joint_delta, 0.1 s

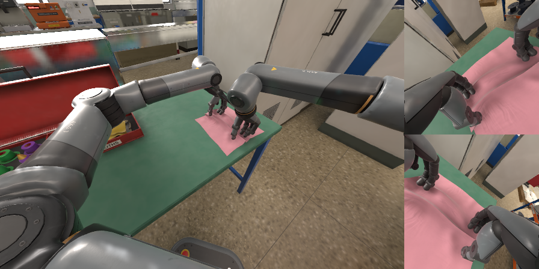R joints 96 47 -83 91 -100 90 -74, 538 -33 23, -16 15 -97, 72 -66 -22, 42, tips 17 17 124, 26 76 125, 6 76 124, -13 41 66. L joints 77 47 -65 84 84 -69 10, 666 89 22, -17 14 -98, -72 65 22, 41, tips 17 -18 123, 26 -76 124, 6 -76 125, -13 -40 67. Torso joints 462. Base. Head 14 46. Camera 127 19 418, 68 17 -72, 25 -97 0

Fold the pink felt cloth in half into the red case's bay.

R493499503491511498490499t500500500i500499500m500499500r500500500 L505493496491503488498501t499501500i500499500m500499500r500500500 B500500500
